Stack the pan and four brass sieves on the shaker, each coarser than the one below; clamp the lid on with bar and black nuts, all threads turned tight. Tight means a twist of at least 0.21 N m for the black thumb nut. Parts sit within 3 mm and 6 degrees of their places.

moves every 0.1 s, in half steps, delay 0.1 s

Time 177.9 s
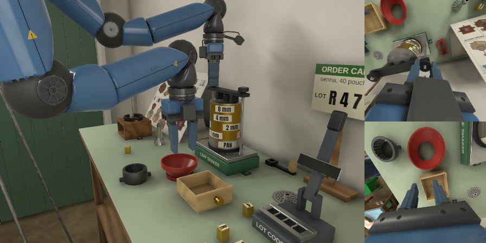C516 R500564407500600499592500538038e447514348 L526531467500600500501500600029e450487448

L500498500500610500500
L500498500500610500500
L500498500500610500500
L500498500500610500500
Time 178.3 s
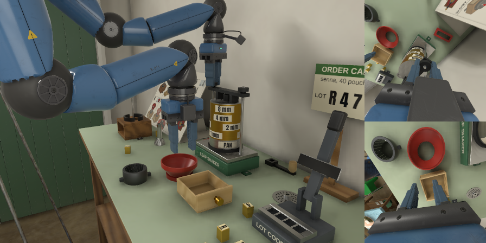C516 R500564407500600499592500538038e447514348 L526531467500600500567500575029e450487448

L500498500500610500500
L500498500500610500500
L500498500500610500500
L500498500500612500500
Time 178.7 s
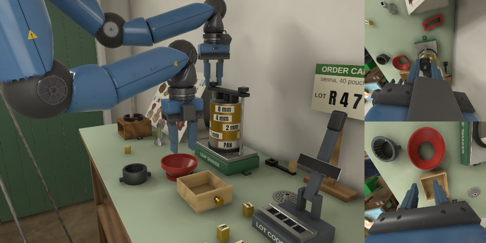C516 R500564407500600499592500538038e447514348 L526531467500600500600500491029e450487448

L500498500500612500500
L500498500500610500500
L500498500500610500500
L500498500500610500500
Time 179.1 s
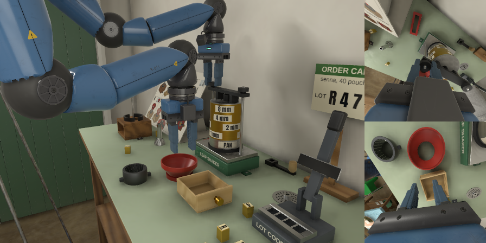C516 R500564407500600499592500538038e447514348 L526531467500600500560500420029e450487448

L500498500500610500500
L500498500500612500500
L500498500500612500500
L500498500500610500500
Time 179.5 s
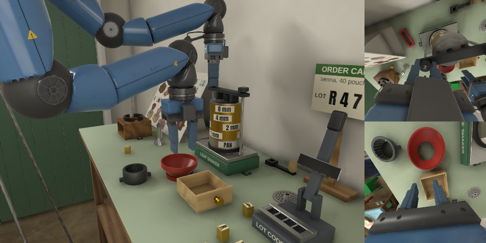C516 R500564407500600499592500538038e447514348 L526531467500600500491500400029e450487448

L500498500500610500500
L500498500500612500500
L500498500500612500500
L500500500500606500500
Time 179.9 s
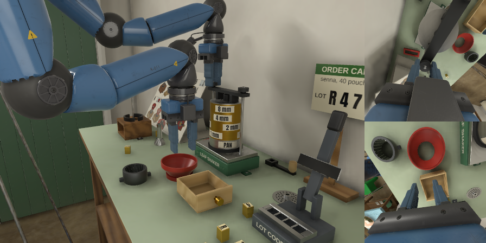C516 R500564407500600499592500538038e447514348 L526531467500600500414500448029e450487448

L500500500500580500500
L500500500500552500500
L500500500500540500500
L500500500500540500500
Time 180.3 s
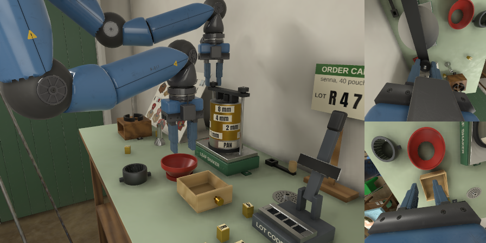C516 R500564407500600499592500538038e447514348 L526531467500600500400500499027e450487448

L500500500500490500500
hold
hold
L500500500500496500500
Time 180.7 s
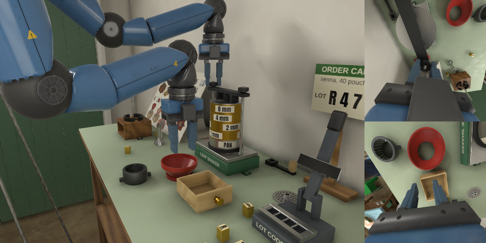C516 R500564407500600499592500538038e447514348 L526531467500600500400500499027e450487448

hold
L500500500500510500500
L500500500500546500500
L500500500500580500500
L500500500500592500500
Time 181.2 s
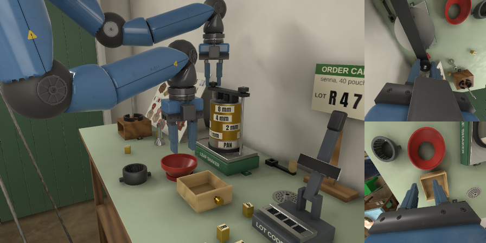C516 R500564407500600499592500538038e447514348 L526531467500600500402500520027e450487448

L500500500500594500500
L500500500500596500500
L498500499500582500500
L498500499500546500500
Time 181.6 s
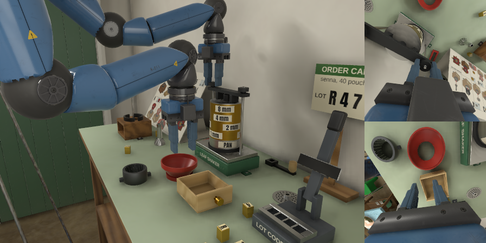C516 R500564407500600499592500538038e447514348 L526531467500600500430500571030e450487448

hold
hold
L500500500500500500512
hold
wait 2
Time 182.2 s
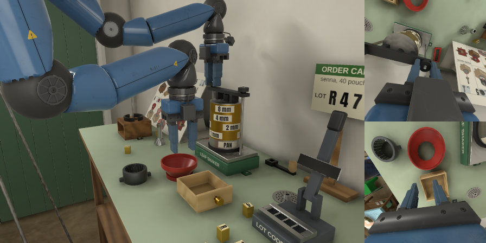C516 R500564407500600499592500538038e447514348 L526531467500600500446500584028e450487448

hold
hold
hold
hold
L500498500500462500500
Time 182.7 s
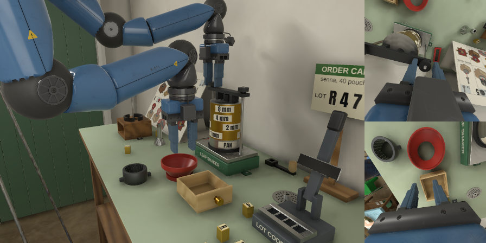C516 R500564407500600499592500538038e447514348 L526531467500600500446500584040e450487448

L500498500500424500497
L500500500500410500500
L500500500500408500500
L498500499500408500500
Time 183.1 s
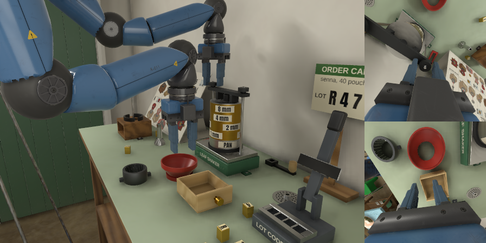C516 R500564407500600499592500538038e447514348 L526531467500600500414500552037e450487448

L498500499500410500500
L500500500500410500500
L500498500500414500500
L500498500500446500500
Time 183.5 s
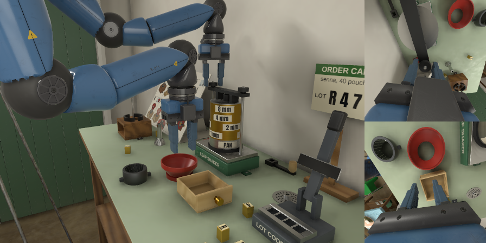C516 R500564407500600499592500538038e447514348 L526531467500600500403500477037e450487448

hold
hold
L500500500500500500463
hold
hold
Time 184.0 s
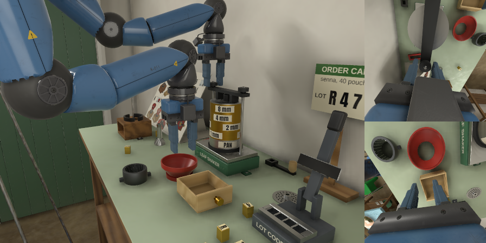C516 R500564407500600499592500538038e447514348 L526531467500600500408500462037e450487448

hold
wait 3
L500498500
hold
hold
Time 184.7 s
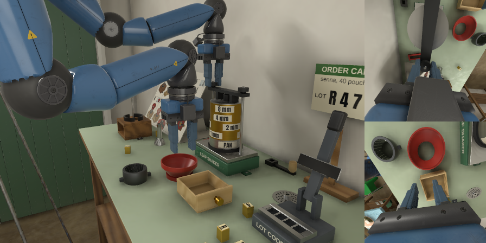C516 R500564407500600499592500538038e447514348 L526531467500600500408500462027e450487448

L500498500500518500500
L500498500500534500500
L500498500500542500500
L500500500500488500500
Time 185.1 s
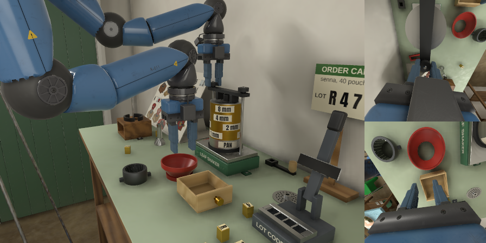C516 R500564407500600499592500538038e447514348 L526531467500600500403500475028e450487448

L500500500500470500500
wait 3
L500500500500498500513
hold
hold
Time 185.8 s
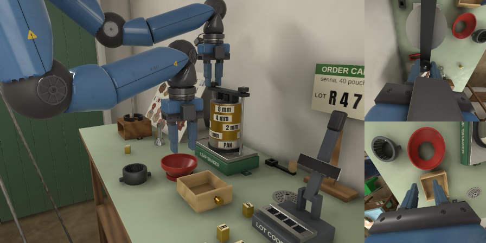C516 R500564407500600499592500538038e447514348 L526531467500600500406500466027e450487448

hold
hold
hold
hold
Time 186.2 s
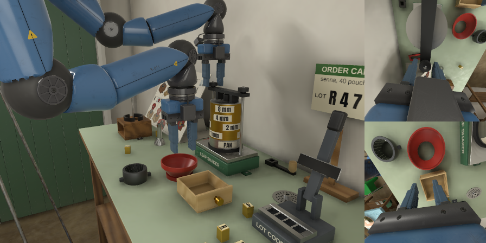C516 R500564407500600499592500538038e447514348 L526531467500600500406500466040e450487448

L498498499
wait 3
L500486500
L501470498500498500504
L504460495500490500500
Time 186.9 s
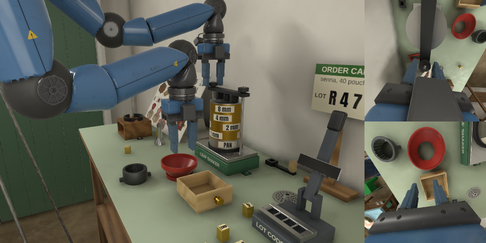C516 R500564407500600499592500538038e447514348 L526529467500600500406500466040e450487448

L506462487500478500500
L511472476500460500500
L518484468500446500500
L520490465500438500500
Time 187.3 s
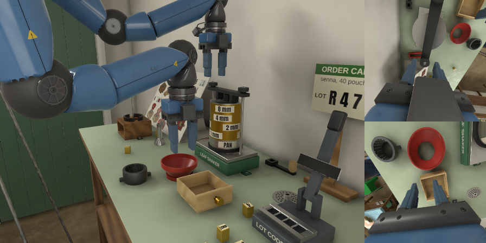C516 R500564407500600499592500538038e447514348 L528522463500600500416500445044e453484446

L518494464500436500500
L518496464500434500500
L520494462500434500500
L520494462500434500500
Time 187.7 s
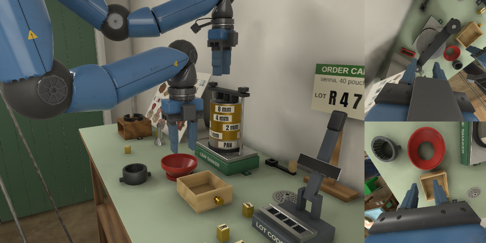C516 R500564407500600499592500538038e447514348 L533521455500600500452500412044e456481442

L518496464499434502500
L520496462498434499500
L520498462500434500500
L518500461500434500500
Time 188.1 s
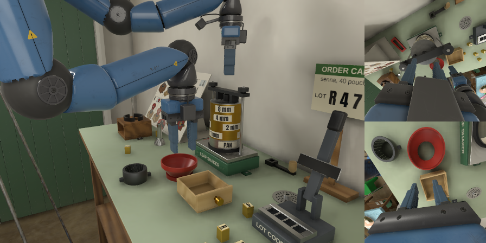C516 R500564407500600499592500538038e447514348 L537520447500600500500500400044e460478439

L517500462500434500500
L517506462500436500500
L517508465500440500500
L514512470500448500500
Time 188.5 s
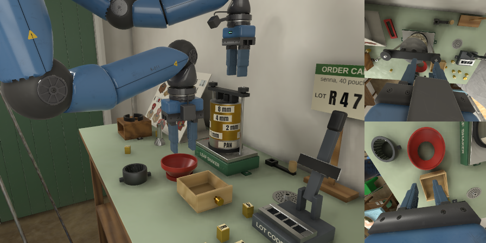C516 R500564407500600499592500538038e447514348 L541521439500600500547500412044e462474435

L511512476500456500500
L509510482501466498500
L506508487501476498500
L503504492500486500500
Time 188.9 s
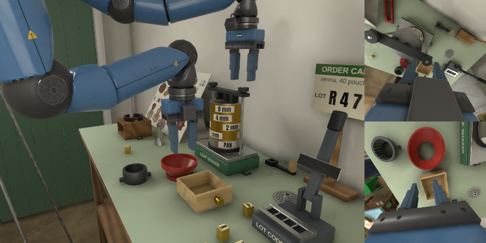C516 R500564407500600499592500538038e447514348 L543523434500600500570500429044e464472433

hold
hold
hold
hold
hold
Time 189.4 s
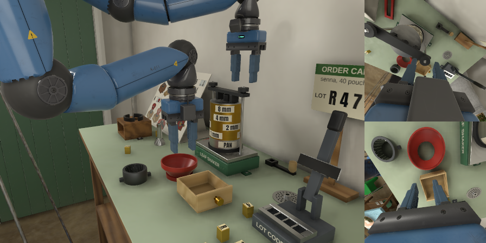C516 R500564407500600499592500538038e447514348 L544524433500600500574500433044e464471432

hold
L500514500
L499530502
L499532502
L500526500
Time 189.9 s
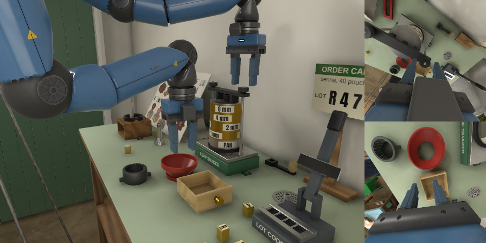C516 R500564407500600499592500538038e447514348 L544528433499600500574501433044e464472432

L498516499
L498504499
hold
L500498500500500500460
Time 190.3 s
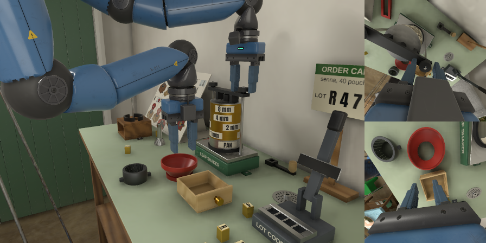C516 R500564407500600499592500538038e447514348 L544531433500600500574500433044e464472432

L500500500500500500460
L500500500498500499460
L500500500500500500460
L499498502500500500500
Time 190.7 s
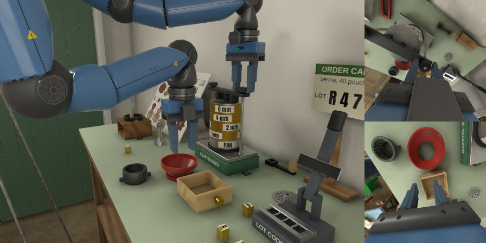C516 R500564407500600499592500538038e447514348 L544531433500600500574500433029e464472432

hold
hold
hold
hold
hold
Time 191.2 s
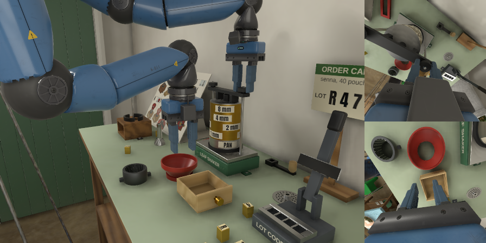C516 R500564407500600499592500538038e447514348 L544531433500600500574500433029e464472432

L500498500500546500500
L500500500500592500500
L500500500500610500500
L499500502500608500500
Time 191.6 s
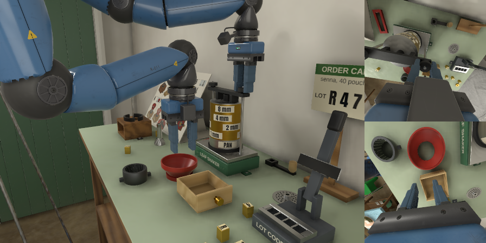C516 R500564407500600499592500538038e447514348 L544531433500600500529500404029e464472432

L499500502500582500500
L499500502500554500500
L499500502500542500500
L499500502500538500500
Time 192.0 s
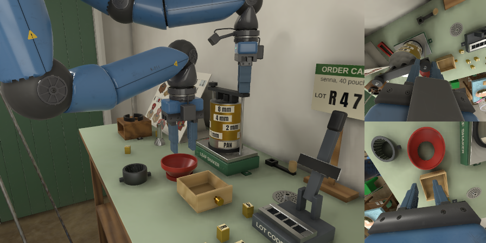C516 R500564406500600499592500538038e447514348 L544531433500600500483500402029e464472432

L499500502500538500500
L499500502500540500500
L500500500500486500500
hold
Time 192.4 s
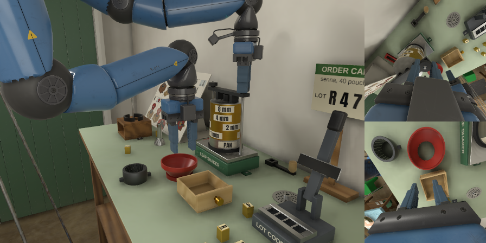C516 R500564407500600499592500538038e447514348 L544531433500600500470500405029e464472432

hold
hold
hold
L500500500500542500500
L500500500500586500500
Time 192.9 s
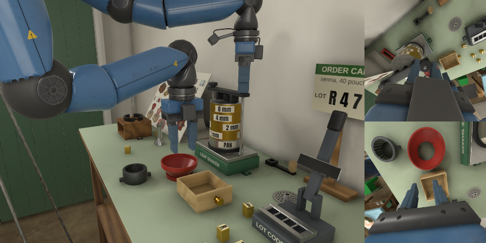C516 R500564407500600499592500538038e447514348 L544531433500600500471500404029e464472432

L499500502500602500500
L499500502500602500500
L499500502500604500500
L500500500500606500500
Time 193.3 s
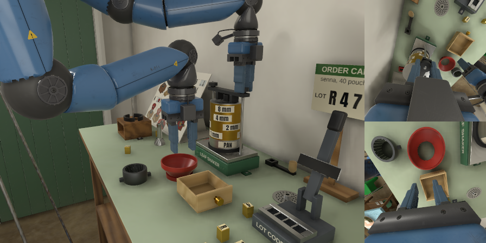C516 R500564407500600499592500538038e447514348 L544531433500600500414500450027e464472432

L500500500500606500500
L500500500500608500500
L500500500500608500500
L500500500500602500500
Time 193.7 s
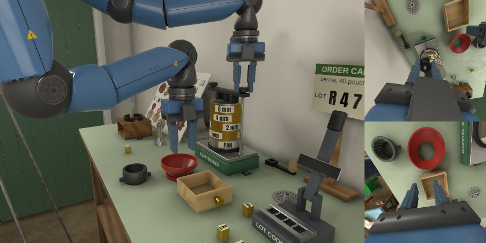C516 R500564407500600499592500538038e447514348 L544531433500600500403500524027e464472432

L500500500500566500500
L500500500500526500500
hold
L500500500500504500500
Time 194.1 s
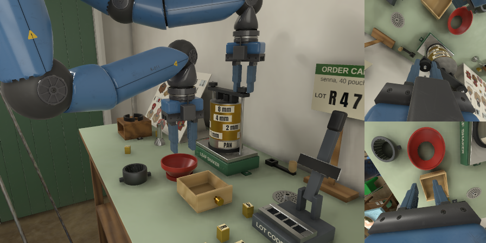C516 R500564407500600499592500538038e447514348 L544531433500600500419500558029e464472432

hold
L500500500500502500511
hold
hold
hold
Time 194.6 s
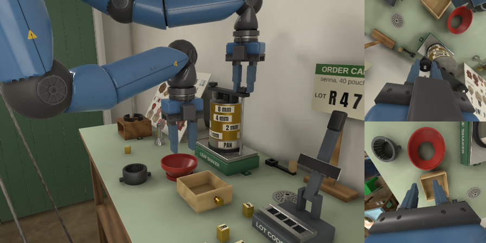C516 R500564407500600499592500538038e447514348 L544531433500600500419500559029e464472432

hold
hold
hold
hold
L498484499
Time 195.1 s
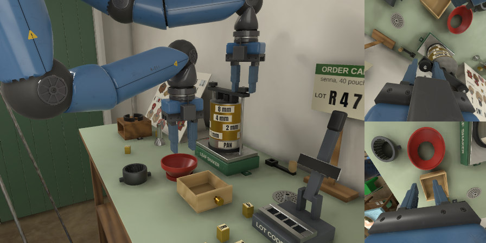C516 R500564407500600499592500538038e447514348 L544531433500600500419500559040e464472432

L500466500
L500448500499500494500
L503436500499500489500
L503426500500500480500
